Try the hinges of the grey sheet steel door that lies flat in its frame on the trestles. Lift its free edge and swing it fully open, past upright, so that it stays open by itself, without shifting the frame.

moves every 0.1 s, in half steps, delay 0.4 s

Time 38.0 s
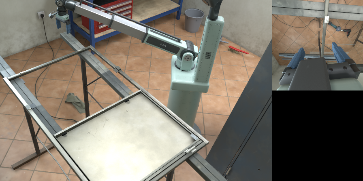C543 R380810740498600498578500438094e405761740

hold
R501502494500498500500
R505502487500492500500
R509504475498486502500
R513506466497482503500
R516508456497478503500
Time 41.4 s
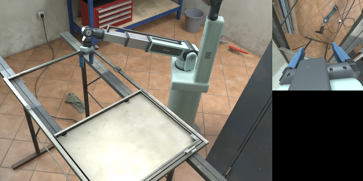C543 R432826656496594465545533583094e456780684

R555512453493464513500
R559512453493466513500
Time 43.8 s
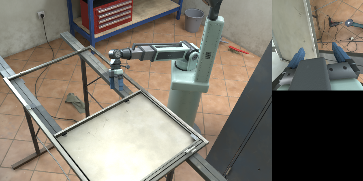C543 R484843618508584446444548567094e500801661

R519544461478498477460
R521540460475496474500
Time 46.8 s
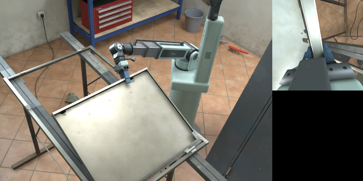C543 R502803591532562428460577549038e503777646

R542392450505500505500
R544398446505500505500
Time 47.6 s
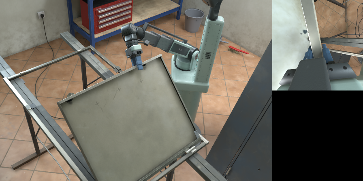C543 R518765573527569433455571555033e515742628

R561424425507500506500
R566430422507500506500
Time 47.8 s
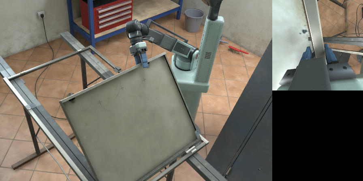C543 R523756567526572435453568557046e520732621

R568434421505498503500
R573440419506498501500
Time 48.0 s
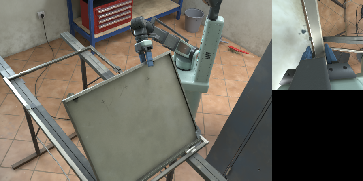C543 R530747558524575438451564559046e528720610

R577444418508498502500
R579450419508496502500
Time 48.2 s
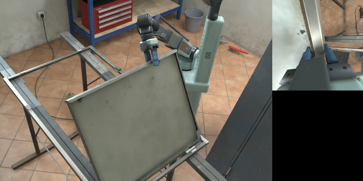C543 R536740551521578441449561561046e534712601

R580458421506496499500
R582464422506498499500
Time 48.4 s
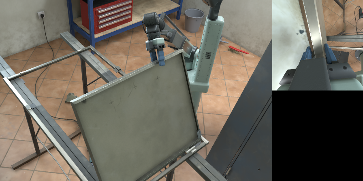C543 R543735543520580443448558563045e540705592

R585470420508498500500
R586474416509496498500
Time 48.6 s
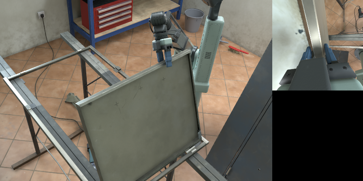C543 R550729535520582446446555564045e547698583

R583480418509496498504
R586486416507498497500
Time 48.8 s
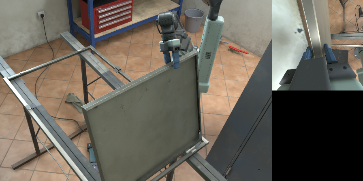C543 R556727529520583448446553565044e550696578

R584492416507498497508
R580498413506498499500
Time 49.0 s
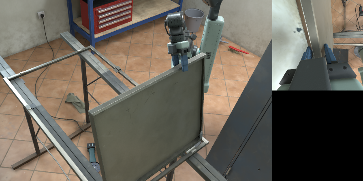C543 R564724520519585451444550566044e558692569

R579504411507498497503
R576512414505498497500
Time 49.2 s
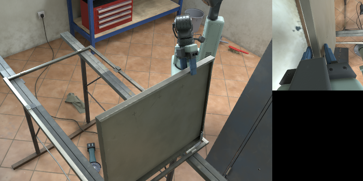C543 R573722512520587454444548567044e565688559

R574516414502498498506
R571522417500498498500
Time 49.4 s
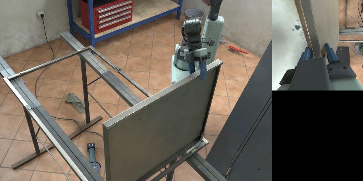C543 R581721503520588457443547568052e572686549

R571526417500498498505
R558528429500500498500
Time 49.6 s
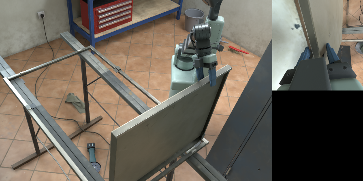C543 R590721494521589459443545569056e579686539

R553530436498500498500
R542530448
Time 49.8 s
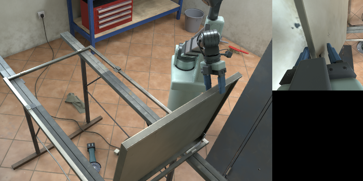C543 R598723485522589460443545569062e586687530

R534528458497500497505
R523524468
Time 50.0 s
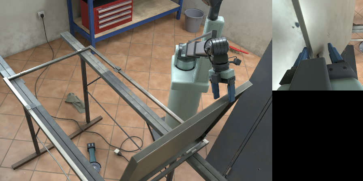C543 R605726476523589460443545568068e592689521

R514518481
R508514490500500500500
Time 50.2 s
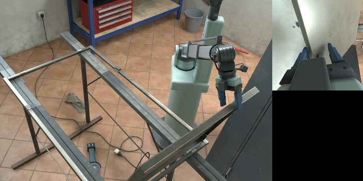C543 R612730467524588460443546568068e600693512

R503510495
R501510496500500500500
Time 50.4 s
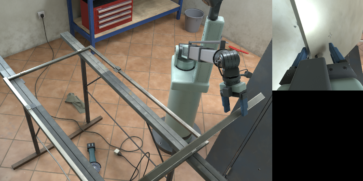C543 R616733463525587458444548567074e602696508

hold
hold
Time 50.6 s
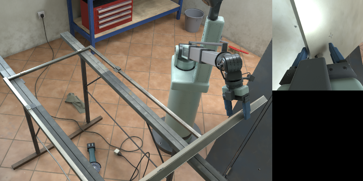C543 R617734462525587458444548567073e603697507

R500488508500500500521
R503478515
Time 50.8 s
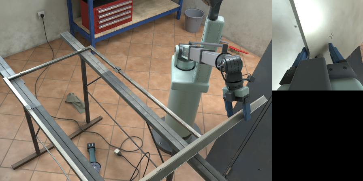C543 R617735461525587458444548567073e604698506

R499464524
R492456529
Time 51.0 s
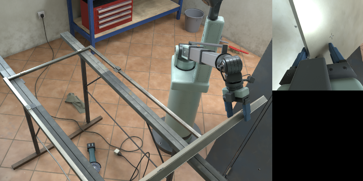C543 R617735461525587458444548567073e604698506

R483442539
R482436545
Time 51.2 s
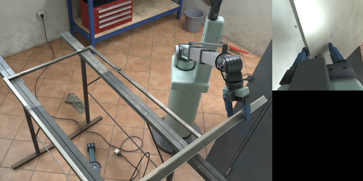C543 R617733463525587458444548567073e604696508

R479432549
R481434549
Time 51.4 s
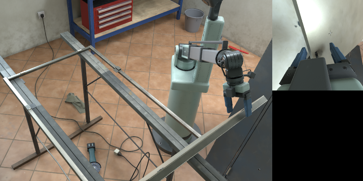C543 R617728466525587458444548567088e603692511

R482442545
R486452538
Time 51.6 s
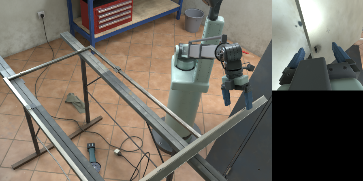C543 R615722470525587458444548567094e601686515

R487464530
R492476519
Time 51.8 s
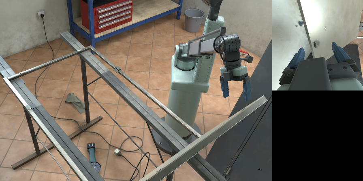C543 R612714476525587458444548567094e599679520

R496486511
hold
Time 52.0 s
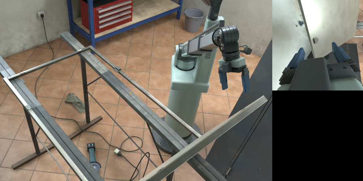C543 R611710479525587458444549567094e599677522

hold
hold
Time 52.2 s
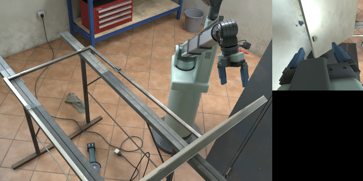C543 R610706482525587458444549567094e597672526

hold
hold
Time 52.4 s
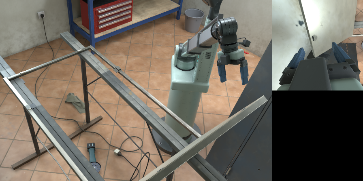C543 R610706483525587458444549567094e597671526

hold
hold
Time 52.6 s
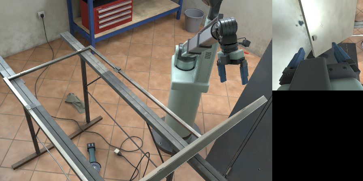C543 R610706483525587458444548567094e597671526

hold
hold
